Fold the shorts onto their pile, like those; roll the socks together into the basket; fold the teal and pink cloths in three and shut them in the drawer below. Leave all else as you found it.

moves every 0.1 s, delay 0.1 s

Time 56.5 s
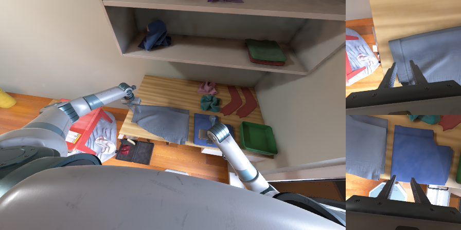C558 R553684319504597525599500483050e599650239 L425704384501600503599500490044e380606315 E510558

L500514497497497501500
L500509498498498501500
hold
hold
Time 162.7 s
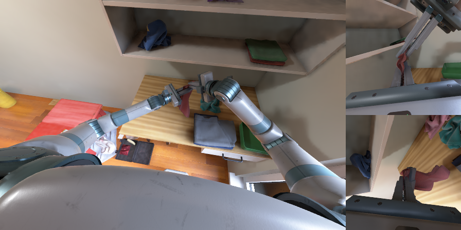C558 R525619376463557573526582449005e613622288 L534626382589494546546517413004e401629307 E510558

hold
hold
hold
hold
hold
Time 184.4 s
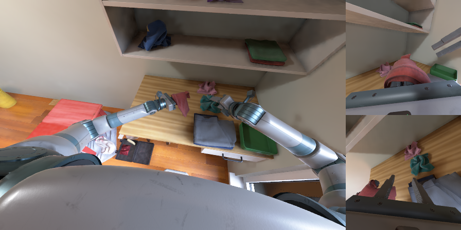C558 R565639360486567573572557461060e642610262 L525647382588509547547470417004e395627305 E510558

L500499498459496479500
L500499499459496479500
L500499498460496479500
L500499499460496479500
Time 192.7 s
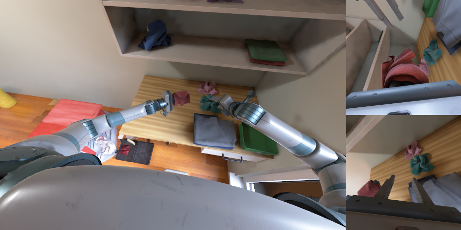C558 R565639360486567573572557461060e642610263 L526646381588509546503597476004e395627306 E510558

hold
hold
hold
L499499499
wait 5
L497503501506500504500
L495508502512501508500
L493512503516501512500
L492514503517501512500
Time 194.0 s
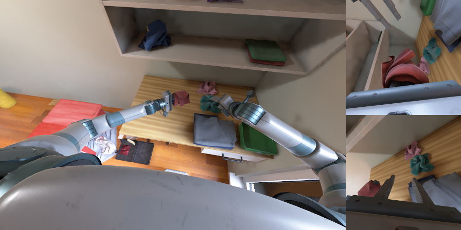C558 R565639360486567573572557461060e642610263 L525648382588510546499598482004e394627306 E510558

L491515504517501513500
L490517505518502512500
L489518506518502513500
L489519505518502512500
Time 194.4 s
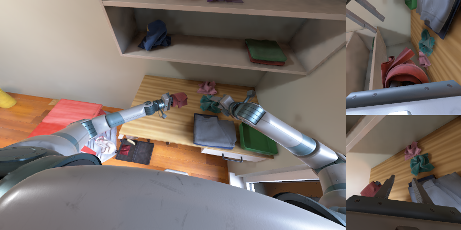C558 R565639360486567573572557461060e642610263 L521654384587513547482598505004e394627305 E510558

L489520506517501513500
L489520505517501512500
L488520506518501513500
L489520506518502513500
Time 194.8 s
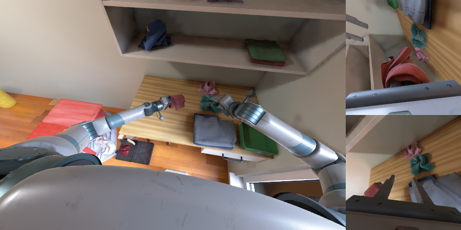C558 R565639360486567573572557461060e642610263 L518660386586516549469592523004e395628303 E510558

L489520506518502513500
L490519505518502512500
L490519505517502512500
L491519504516502513500
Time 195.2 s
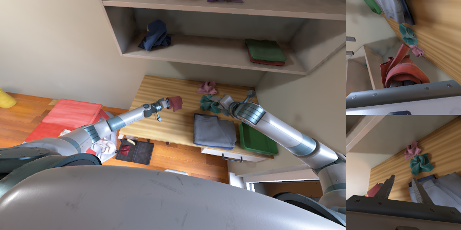C558 R565639360486567573572557461060e642610263 L515667388584519550457579543004e396632300 E510558

L491520505516503513500
L492521505516503513500
L492522505516503513500
L492522505516503513500
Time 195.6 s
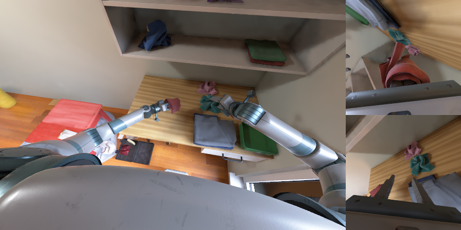C558 R565639360486567573572557461060e642610263 L512675390583521551448562559004e399635296 E510558

L492522504515503513500
L492521504515503513500
L492520504515503513500
L492520504516503513500
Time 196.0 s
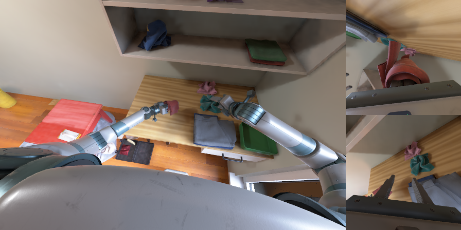C558 R565639360486567573572557461060e642610263 L509683392582525552442542570004e403639294 E510558

L493519504516504513500
L494517504516504513500
L494515504515503513500
L495512503515503512500
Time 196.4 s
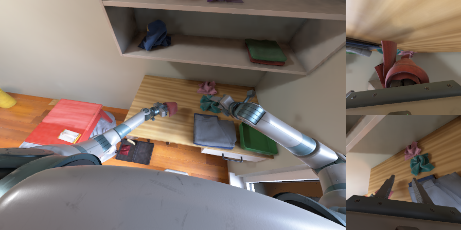C558 R565639360486567573572557461060e642610263 L506690394580527554441518579004e408642291 E510558

L496508502510502509500
hold
hold
L500499499501500500500
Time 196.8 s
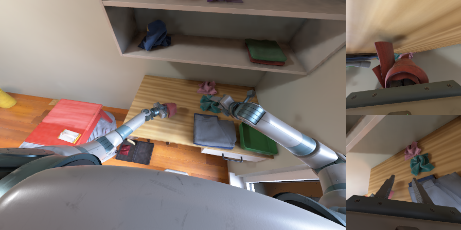C558 R565639360486567573572557461060e642610263 L505693395578529555442501582004e411643290 E510558

hold
hold
hold
hold
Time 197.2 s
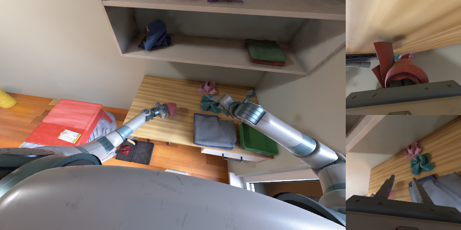C558 R565639360486567573572557461060e642610263 L505693395578529555442500582004e411644289 E510558

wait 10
L501500496
L503503493
L505505490
L507506489
L507507488
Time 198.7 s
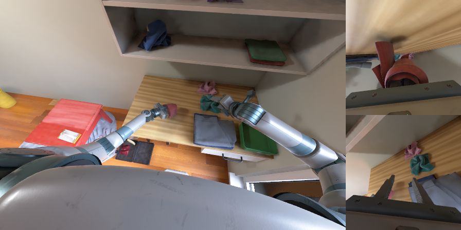C558 R565639360486567573572557461060e642610263 L506694393578529555442501582004e412645288 E510558

L507508488
L506508489
L506508490500500501500
L506508490
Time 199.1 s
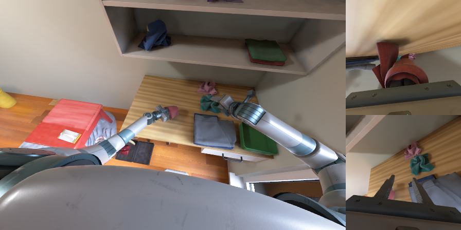C558 R565639360486567573572557461060e642610263 L509697390578529555442501581004e414646285 E510558

L506508490
L506508490
L506508490
L506508490
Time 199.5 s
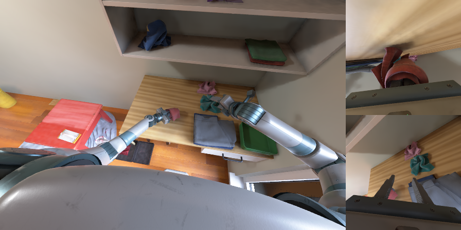C558 R565639360486567573572557461060e642610263 L511701386578530555442500582004e416648283 E510558

L506507491
L504506492
L504505494
L502503495
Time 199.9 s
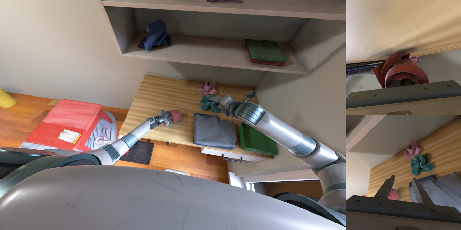C558 R565639360486567573572557461060e642610263 L513704384578530555442500581004e419649280 E510558

hold
hold
hold
hold
L499499500501500500510
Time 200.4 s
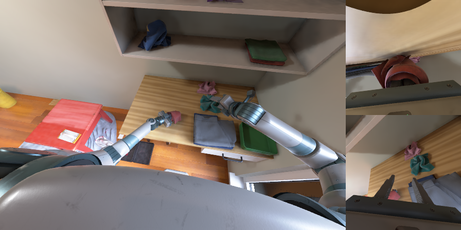C558 R565639360486567573572557461060e642610263 L514705383578530555442500581004e420650279 E510558

L499499500501500500508
hold
hold
hold
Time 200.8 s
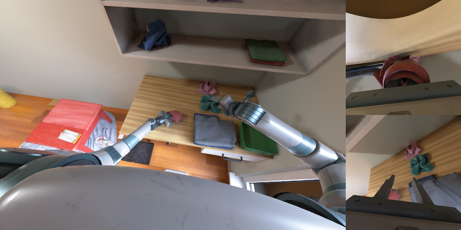C558 R565639360486567573572557461060e642610263 L514705383578529555442500582012e420650279 E510558

hold
L498499498
L497499497
L494499496
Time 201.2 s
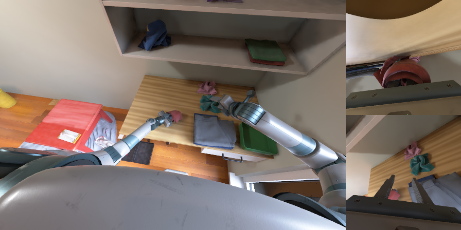C558 R565639360486567573572557461060e642610263 L514705383578529555442500582012e420650279 E510558

L492499494
L490498493
L489498492
L489497492
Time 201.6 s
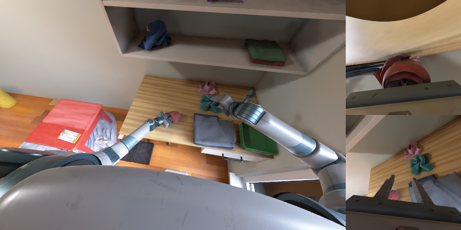C558 R565639360486567573572557461060e642610263 L511705381578529556442500581012e418650277 E510558

L489499492
L490498492
L492499494
L495498496
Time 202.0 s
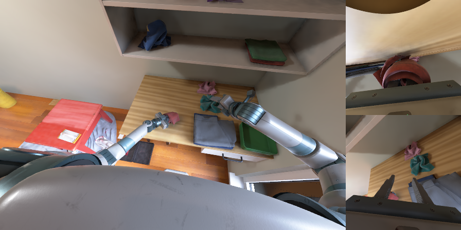C558 R565639360486567573572557461060e642610263 L508704379578529556442500581012e415650275 E510558

hold
hold
hold
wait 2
R491504500494501501460
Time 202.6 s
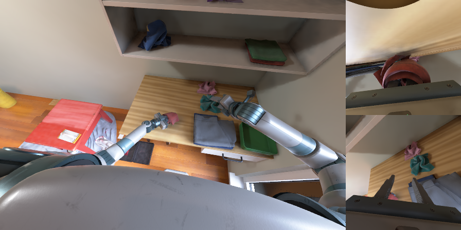C558 R565639360486567573572557461060e642610263 L507704378578529556442500581012e413650274 E510558

R482509501489502502460
R472514503484502503460
R466517503483502502483
R461518504483502502500
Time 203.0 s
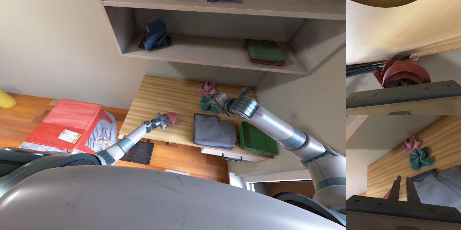C558 R559642361486575564570553453010e637612270 L507704378578529556442500581012e413650274 E510558

R458519504483502502500e459509544
R455520505483503503500e457508542
R453521506483503503500
R451522506483502503500
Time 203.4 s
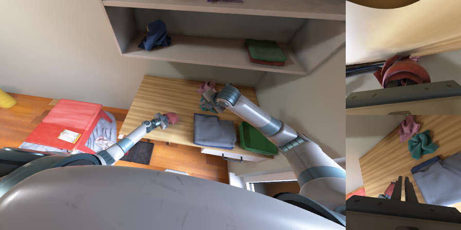C558 R544650363485587548567544441010e624616284 L507704378578529556442500581012e414650274 E510558

R450523506483502503500
R450522506483502503500
R451522505483502503500
R452522505483502503500
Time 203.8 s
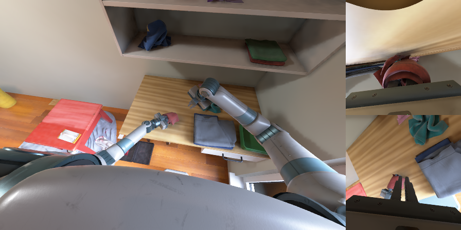C558 R525659365483595526564531430010e602619299 L507704378578529556442500581012e414650273 E510558

R453521505483503503500e449498526
R455520505484503503500
R458519504484503503500
R462518502484502503500
